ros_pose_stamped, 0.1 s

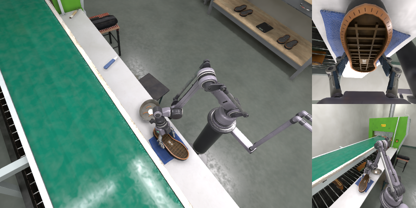R 311 -97 34, -10 46 -88, -98 -21 0, 83. Camera 689 157 1115, -36 -39 -84, -82 57 9
pose: {position: {x: 0.3111, y: -0.0972, z: 0.0337}, orientation: {x: -0.754, y: 0.610, z: 0.188, w: 0.154}}
gripper: {position: 0.0828}

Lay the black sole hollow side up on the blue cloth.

pose: {position: {x: 0.3116, y: -0.0990, z: 0.0315}, orientation: {x: -0.755, y: 0.610, z: 0.186, w: 0.153}}
gripper: {position: 0.0739}
